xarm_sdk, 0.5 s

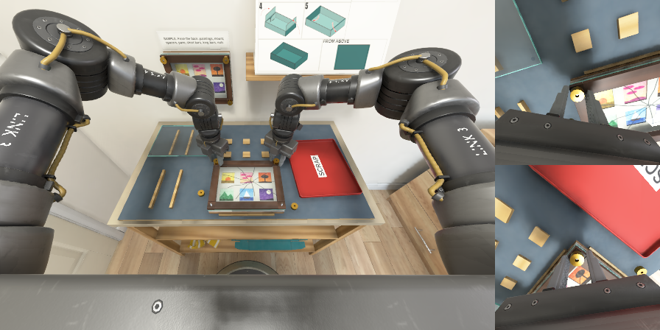R 545 -117 77, 0 0 -100, -61 -80 0, 32. L 545 126 76, 0 0 -100, -49 -87 0, 32. Base. Head 0 53. Camera 125 0 596, 61 0 -79, 0 -100 0
right.set_servo_cartesian([545.4, -117.4, 76.5, 180.0, 0.0, -37.3])
right.set_gripper_position(249)
left.set_servo_cartesian([545.3, 126.4, 76.3, 179.9, 0.0, -29.1])
left.set_gripper_position(249)
base.move(0.0, 0.0, 0.0)
head.move(0.1, 52.6)

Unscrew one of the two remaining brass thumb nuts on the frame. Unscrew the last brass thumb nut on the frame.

right.set_servo_cartesian([545.8, -117.7, 76.0, 180.0, -0.1, -105.0])
left.set_servo_cartesian([544.4, 126.7, 76.7, 179.9, 0.1, -96.8])
